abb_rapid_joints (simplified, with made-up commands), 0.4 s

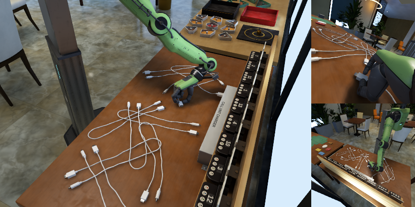R joints 30 33 19 -105 165, 241 -543 803, -35 -22 -91, -93 23 30, 5, tips 17 33 106, 18 62 108, 7 44 67, -10 40 58. Torso joints 802. Base. Camera -299 -1208 1536, 40 65 -65, 86 -52 1
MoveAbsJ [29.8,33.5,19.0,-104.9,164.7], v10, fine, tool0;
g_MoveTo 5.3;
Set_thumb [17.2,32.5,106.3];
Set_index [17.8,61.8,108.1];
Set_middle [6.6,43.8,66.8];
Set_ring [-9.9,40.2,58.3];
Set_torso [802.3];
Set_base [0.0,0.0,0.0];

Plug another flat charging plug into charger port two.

MoveAbsJ [29.7,33.3,18.7,-104.8,164.8], v10, fine, tool0;
g_MoveTo 0.0;
Set_thumb [19.2,48.5,98.3];
Set_index [20.8,46.8,99.1];
Set_middle [6.6,44.8,62.7];
Set_ring [-9.9,41.0,57.0];
